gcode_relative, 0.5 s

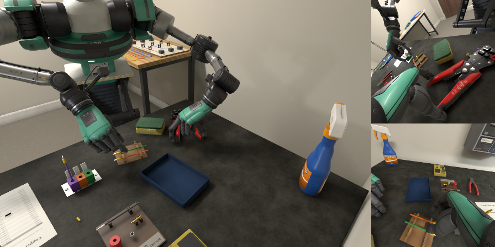R 537 -17 66, 0 47 -88, 100 -1 0, 20, tips 15 20 125, 15 68 126, 6 43 74, -10 40 66, -22 39 60. L 519 206 17, 1 -3 -100, 23 97 -2, 94, tips 15 8 124, 23 -102 125, 6 -101 125, -10 -40 66, -21 -39 59. Base. Camera 1059 -67 457, -76 36 -54, 43 90 0

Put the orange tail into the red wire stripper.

T1 G91 G1 X0.0 Y0.0 Z0.0 A0.0 B0.0 C0.0 S3.6
T1 M100 (thumb) 0.0 7.2 -0.1
T1 M100 (index) 0.2 -1.4 0.0
T1 M100 (middle) 1.1 -0.1 -0.1
T1 M100 (ring) 0.0 0.0 1.1
T1 M100 (little) 0.5 0.8 -0.7
